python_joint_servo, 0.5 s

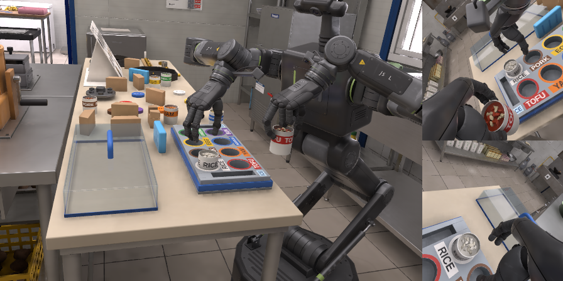R joints 107 13 -84 91 62 -83 69, 564 46 110, 0 0 -100, 99 15 0, 60, tips 16 9 125, 24 84 126, 7 84 126, -10 41 59, -22 41 53. L joints 103 63 -66 126 81 -83 43, 449 210 154, 0 0 -100, -94 34 0, 44, tips 15 -15 124, 24 -75 125, 7 -74 125, -10 -43 56, -22 -42 51. Torso joints 176. Base. Camera 1100 784 457, -56 -74 -37, -81 58 8
right.servo_j([1.864, 0.228, -1.473, 1.582, 1.083, -1.454, 1.212])
right.gripper.move(0.060)
right.move_thumb(0.016, 0.009, 0.125)
right.move_index(0.024, 0.084, 0.126)
right.move_middle(0.007, 0.084, 0.126)
right.move_ring(-0.010, 0.041, 0.059)
right.move_little(-0.022, 0.041, 0.053)
left.servo_j([1.794, 1.106, -1.160, 2.201, 1.420, -1.452, 0.751])
left.gripper.move(0.044)
left.move_thumb(0.015, -0.015, 0.124)
left.move_index(0.024, -0.075, 0.125)
left.move_middle(0.007, -0.074, 0.125)
left.move_ring(-0.010, -0.043, 0.056)
left.move_little(-0.022, -0.042, 0.051)
torso.move(0.176)
base.move(0.000, 0.000, 0.000)

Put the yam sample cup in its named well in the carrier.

right.servo_j([1.820, 0.672, -1.377, 1.913, 1.242, -1.326, 0.827])
right.move_thumb(0.015, 0.009, 0.124)
right.move_index(0.024, 0.085, 0.126)
right.move_middle(0.007, 0.085, 0.126)
right.move_ring(-0.010, 0.041, 0.065)
right.move_little(-0.022, 0.040, 0.058)
left.servo_j([1.789, 0.804, -1.256, 2.078, 1.253, -1.462, 0.913])
left.gripper.move(0.030)
left.move_thumb(0.018, -0.042, 0.118)
left.move_index(0.023, -0.060, 0.122)
left.move_middle(0.006, -0.061, 0.121)
left.move_little(-0.021, -0.042, 0.051)
